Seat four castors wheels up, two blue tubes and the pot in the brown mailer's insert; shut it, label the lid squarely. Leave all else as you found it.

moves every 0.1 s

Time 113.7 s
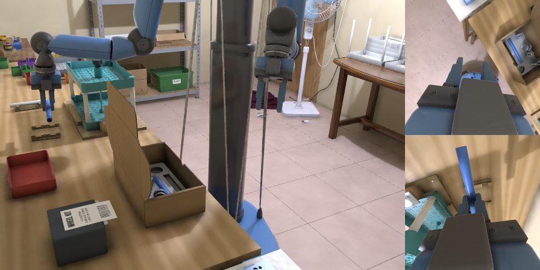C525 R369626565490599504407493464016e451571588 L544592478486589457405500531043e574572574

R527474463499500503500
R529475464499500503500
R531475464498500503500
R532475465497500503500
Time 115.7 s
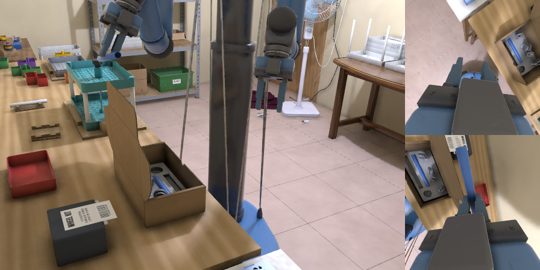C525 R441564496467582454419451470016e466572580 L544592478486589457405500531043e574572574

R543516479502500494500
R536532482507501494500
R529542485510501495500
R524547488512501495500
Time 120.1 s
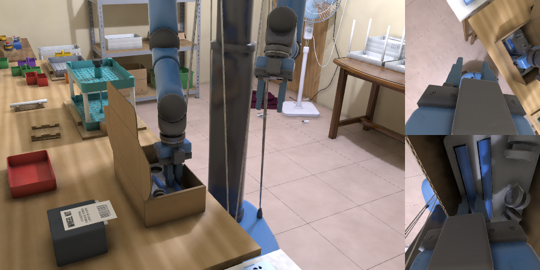C525 R482652484500600500411500455016e472566559 L544592478486589457405500531043e574572574

hold
R500501501501500500510 L501501506501501499500
R500501501501500500508 L501502511502501499500
R500500500 L501502513503501499500
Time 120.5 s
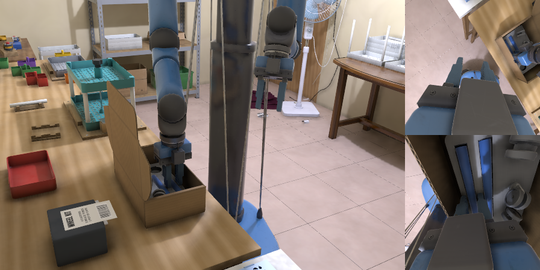C525 R482652484500600500411500454024e472566559 L545592481486590458405500532043e574572575

L501502512
L501501507501501499500
L500500502
hold
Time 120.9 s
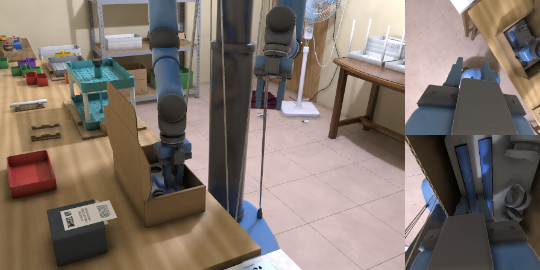C525 R482652484500600500411500455024e472566559 L545593484487591460406501533043e575571577

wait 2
R500499500
R500491500
R500481500
R498471502499501501500
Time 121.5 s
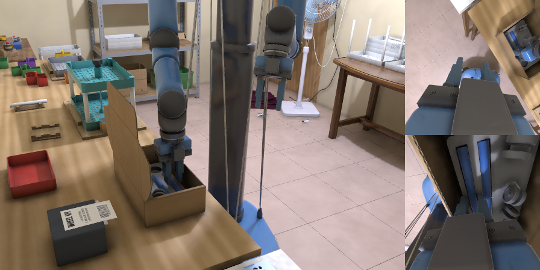C525 R482648484500600500411500455024e472567560 L545593484487591460406501533043e575571577

R494466506499502502500
R485465516499504503500
R475467525498507505500
R469468531497509507500
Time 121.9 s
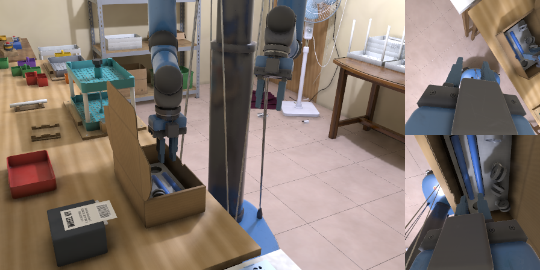C525 R477634489496600498409496459024e470570571 L545593484487591460406501533043e575571577

R468468533496510507500
R469466531495511506500
R471464528495512506500
R471461525494513505500
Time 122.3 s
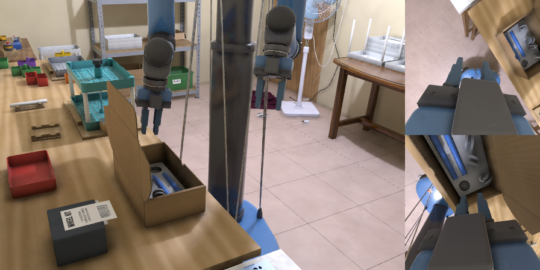C525 R463617504485599492404484476024e467573587 L545593484487591460406501533043e575571577

R470460522493514504500
R468460518493515503500
R464462514492517502500
R458468510492520501500
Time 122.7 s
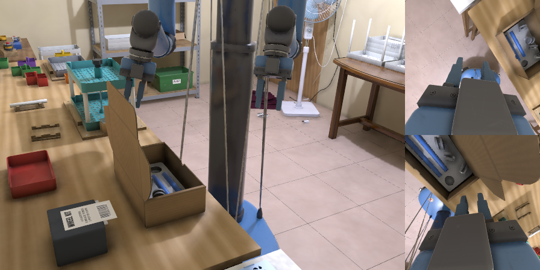C525 R451602511480597485402479497024e467573595 L545593484487591460406501533043e575571577

R453475508493521500500
R449486505494521499500
R446496505495521498500
R446505506497521497500
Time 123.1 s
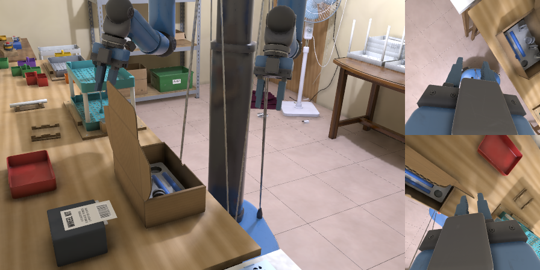C525 R427593515476595482407483533024e467573592 L545593484487591460406501533043e575571577

R447511508499520497500
R448515510499518497500
R449517512499518497500
R450517513499518497500
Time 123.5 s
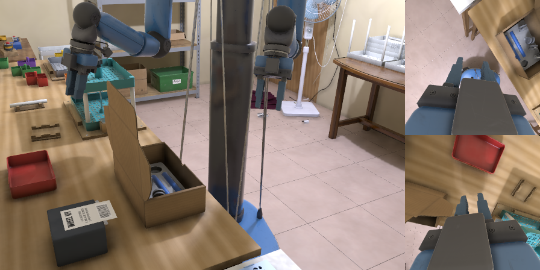C525 R408598519477596487417488555024e462573586 L545593484487591460406501533043e575571577

R449517514499518497500
R449516514499517498500
R448513513499517498500
R447510511498516499500
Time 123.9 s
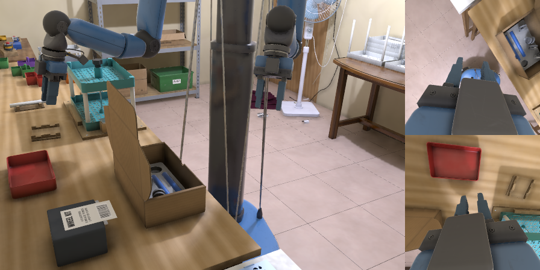C525 R383606525479597491437493577024e453571581 L545593484487591460406501533043e575571577

R446507509497515500500
R446504509496514500500
R446502509496513500500
R448500510496512500500
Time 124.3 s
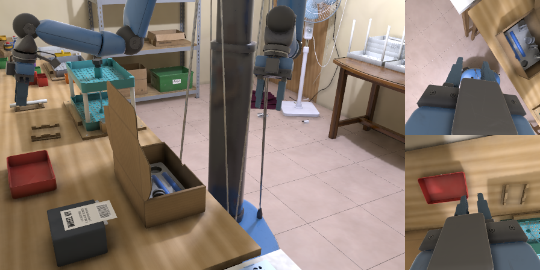C525 R359608530478597491454498589024e439567576 L545593484487591460406501533043e575571577

R453499510495510501500
R464498509496508501500
R477498506498505501500
R489498503499502501500
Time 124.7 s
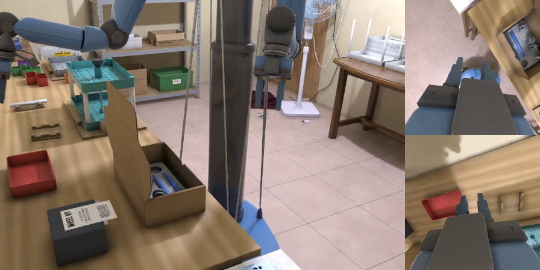C525 R343608533477597488465503594024e429562575 L545593484487591460406501533043e575571577

hold
R500499500
hold
hold
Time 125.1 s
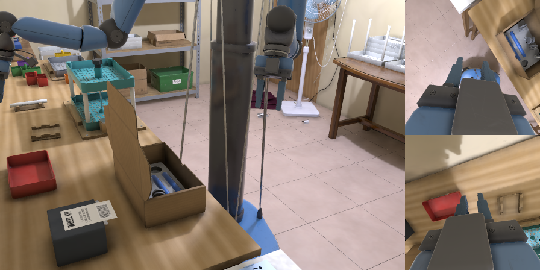C525 R343608534476596488466503594024e428562575 L545593484487591460406501533043e575571577

B500499494
B499498484
B499497473
B498496463
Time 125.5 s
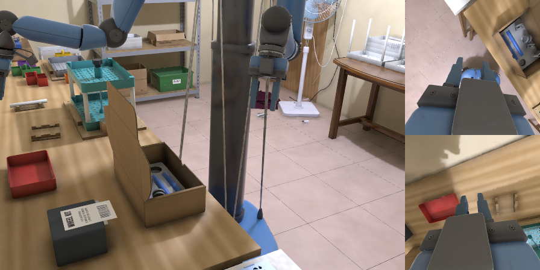C525 R340608540475596489469503595024e427562579 L541593483486591461407501536043e574571575

B498494454
B497493445
B497493437
B496493431
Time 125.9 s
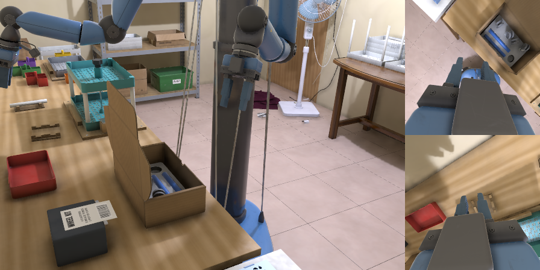C525 R331608576474596494486503599024e423562598 L518593485479591464415501552043e568571569

B496492427
B496491424
B496491422
B496491423
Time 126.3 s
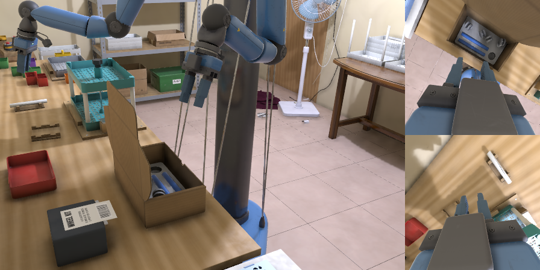C525 R329608624473596500509503600024e424562624 L490593492471591470429501570043e558571563

B496491425
B497492428
B497493432
B497493439
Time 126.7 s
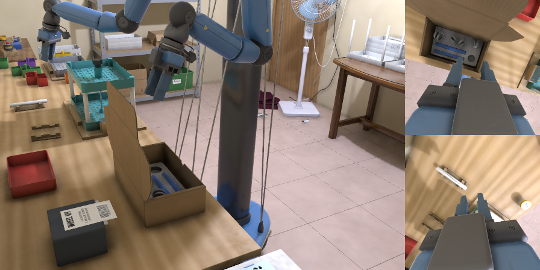C525 R335608664474596505529503596024e430562648 L468593504466591476444501583043e547571559

B497493447
B498495456
B498496465
B499497475
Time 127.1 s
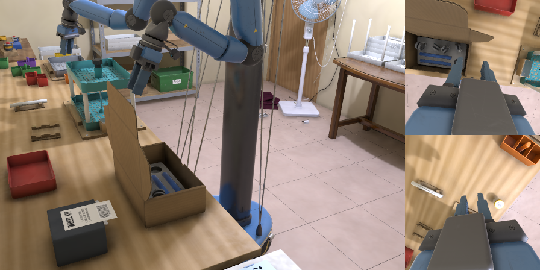C525 R347608697475596509544503590024e436562663 L451593516462591482458501591043e540571558

B499498487
hold
hold
hold
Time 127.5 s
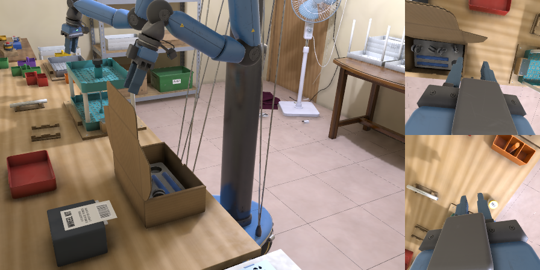C525 R350608701475596510546503589024e438562665 L449593518462591483461501592043e539571559

hold
hold
R506505502499501498540
R512511503498502497540
